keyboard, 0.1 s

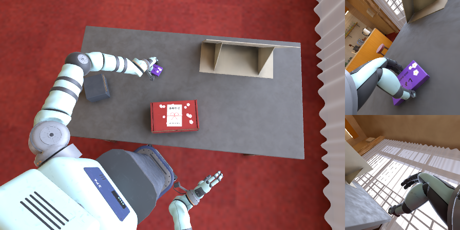R 167 934 -71, 66 50 56, 45 -86 23, 61, tips 12 2 104, 18 77 105, 4 76 105. L -129 1092 511, 0 100 0, -46 0 -89, 54, tips 13 -5 104, 18 -71 105, 3 -71 105. Base. Camera 1886, -2 98 21, 100 2 0

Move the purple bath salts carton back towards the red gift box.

L> z3 thumb 0 1 0 index 0 -2 0 middle 0 -2 0
